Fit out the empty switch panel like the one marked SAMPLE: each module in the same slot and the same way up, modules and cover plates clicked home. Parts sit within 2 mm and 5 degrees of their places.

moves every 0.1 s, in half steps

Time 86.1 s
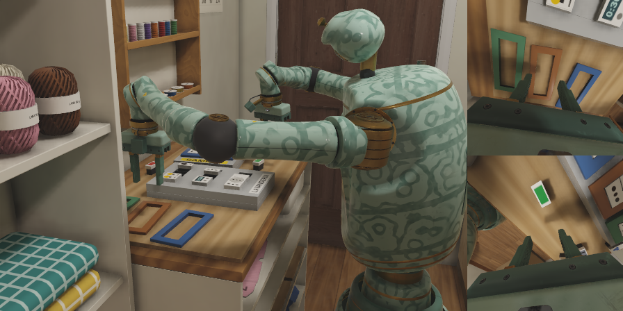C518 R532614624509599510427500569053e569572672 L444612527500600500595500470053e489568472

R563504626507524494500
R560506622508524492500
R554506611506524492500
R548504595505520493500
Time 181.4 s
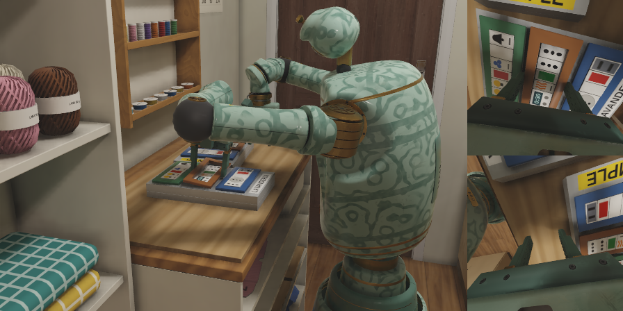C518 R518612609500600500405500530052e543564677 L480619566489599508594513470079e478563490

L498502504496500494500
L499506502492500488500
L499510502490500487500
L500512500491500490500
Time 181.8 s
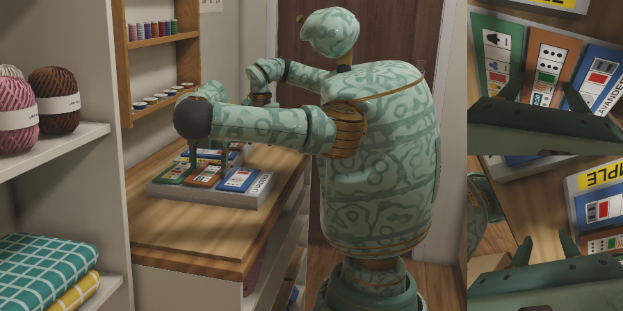C518 R518612609500600500405500530052e543564677 L480621566497600503595504470079e477563493

L501512498494500493500
L501508498
hold
hold
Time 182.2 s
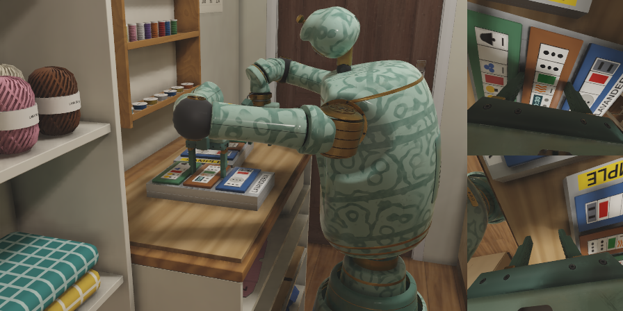C518 R518612609500600500405500530052e543564677 L480622566500600500595500470079e477563494

L501510498
L501516498
L501524498
L501530498
hold
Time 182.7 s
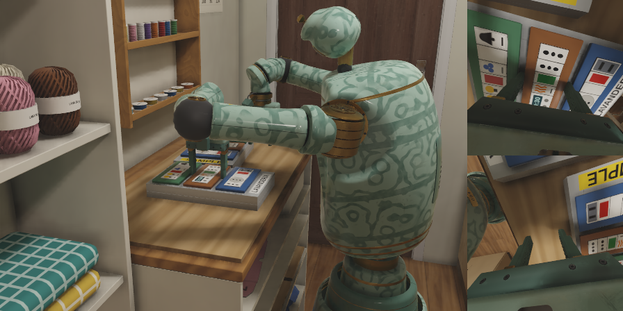C518 R518612609500600500405500530052e543564677 L480622566500600501595500470079e477564494

L500526500
L500512500
L500496500
L500494500
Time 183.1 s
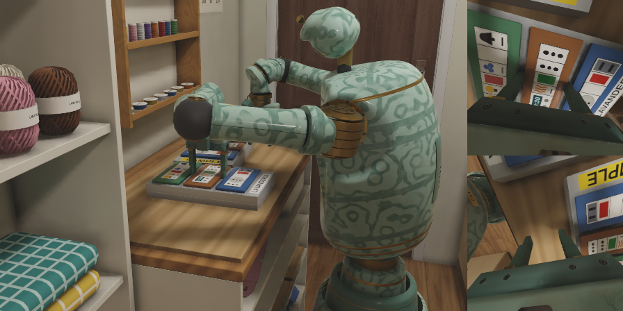C518 R518612609500600500405500530052e543564677 L480622566500600501595501470079e477563494

hold
hold
hold
L500496500498500499510
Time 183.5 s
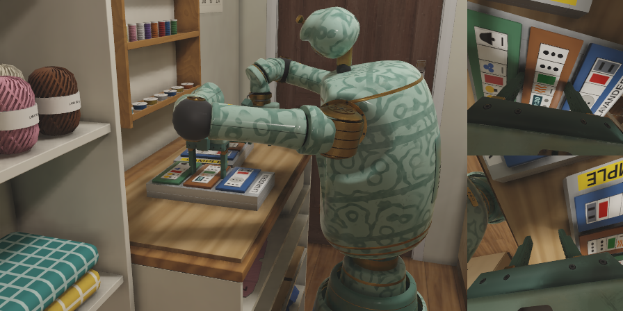C518 R518612609500600500405500530052e543564677 L480622566500600501595501470079e477563494

L500496500498500499504
L500484500
L501472498499500497506
L498466484500500500500
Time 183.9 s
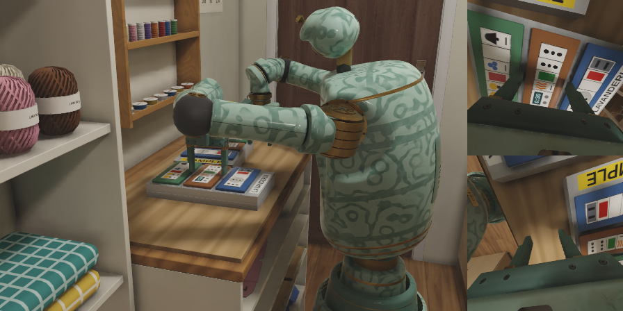C518 R518612609500600500405500530052e543564677 L480619566500600500595500470085e477561494

L493468466500500500510
L485466439
L481466418500500500505
L477466403
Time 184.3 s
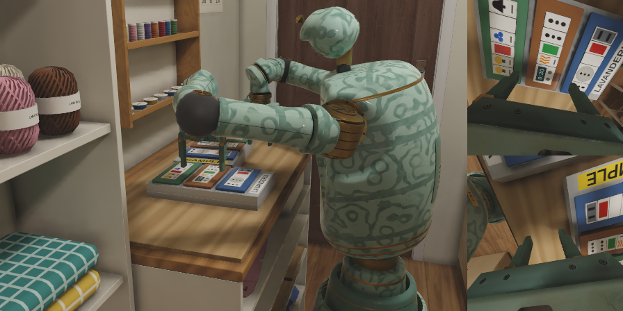C518 R518612609500600500405500530052e543564677 L476611552500600501595500470100e480558482

L475470397
L477478403
L481486418
L488490442
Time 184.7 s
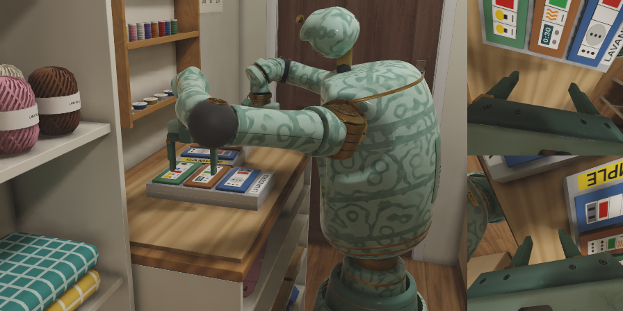C518 R518612609500600500405500530052e543564677 L472607533500600501595500470100e488558464

L494494465
hold
L500498496
hold
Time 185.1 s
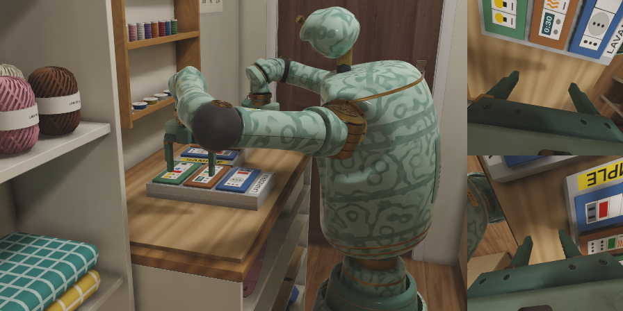C518 R518612609500600500405500530052e543564677 L471607530500600501595500470100e490559461

hold
hold
hold
hold
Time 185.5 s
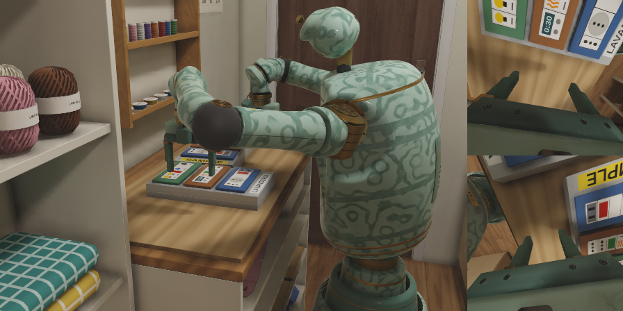C518 R518612609500600500405500530052e543564677 L471607530500600500595500470100e490559461

hold
hold
hold
hold
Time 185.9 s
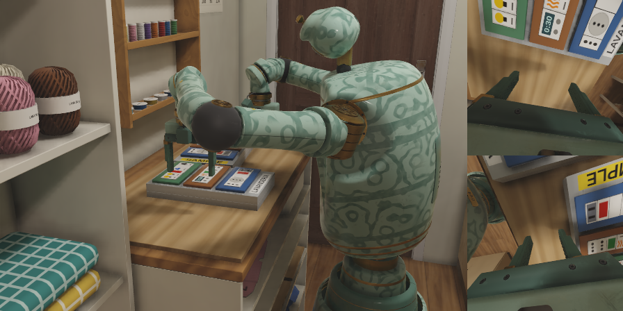C518 R518612609500600500405500530052e543564677 L471607530500600500595500470100e490559461

done
